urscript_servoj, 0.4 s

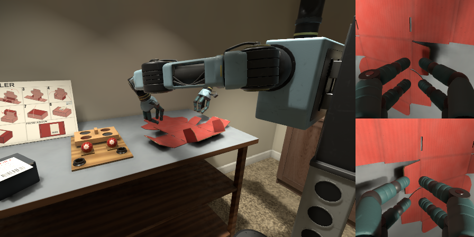R joints 77 33 -82 57 -73 74 109, 602 -164 86, 1 47 -88, 1 88 47, 12, tips 18 -15 132, 19 13 131, -19 14 131, -19 -14 131. L joints 82 31 -92 54 -65 71 106, 606 157 86, 0 -47 -88, 1 88 -47, 11, tips 19 13 131, 19 -14 131, -19 -14 131, -19 13 131. Torso joints 659. Base. Camera -147 684 385, 71 -64 -30, -66 -75 2
servoj([1.3414, 0.5788, -1.4310, 0.9954, -1.2816, 1.2884, 1.9041]) # right
rq_move(228) # right
set_thumb([0.018, -0.015, 0.132]) # right
set_index([0.019, 0.013, 0.131]) # right
set_middle([-0.019, 0.014, 0.131]) # right
set_ring([-0.019, -0.014, 0.131]) # right
servoj([1.4282, 0.5370, -1.6007, 0.9371, -1.1394, 1.2479, 1.8486]) # left
rq_move(230) # left
set_thumb([0.019, 0.013, 0.131]) # left
set_index([0.019, -0.014, 0.131]) # left
set_middle([-0.019, -0.014, 0.131]) # left
set_ring([-0.019, 0.013, 0.131]) # left
set_torso([0.659])
set_base([0.000, 0.000, 0.0000])

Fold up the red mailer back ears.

servoj([1.2873, 0.6098, -1.4190, 0.9042, -1.2607, 1.2903, 1.7638]) # right
rq_move(229) # right
set_thumb([0.018, -0.014, 0.131]) # right
set_index([0.019, 0.014, 0.131]) # right
servoj([1.3698, 0.5650, -1.5898, 0.8428, -1.1238, 1.2572, 1.7123]) # left
rq_move(228) # left
set_thumb([0.019, 0.014, 0.131]) # left
set_base([0.000, 0.000, -0.0001])
